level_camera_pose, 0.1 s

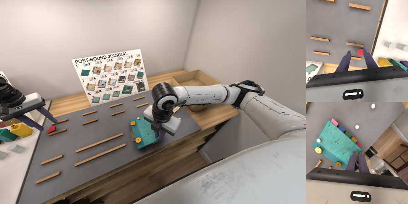R 30 457 210, 0 100 1, 83 1 -56, 13. L -531 453 270, 1 100 -1, -75 0 -66, 49. Base. Camera 528, 0 73 69, 100 0 0
R507614303500600501583501444013 L367613318501600499425500434049 B500500500

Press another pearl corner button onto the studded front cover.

R507614303500600501583501444007 L363613317500600500425500433049
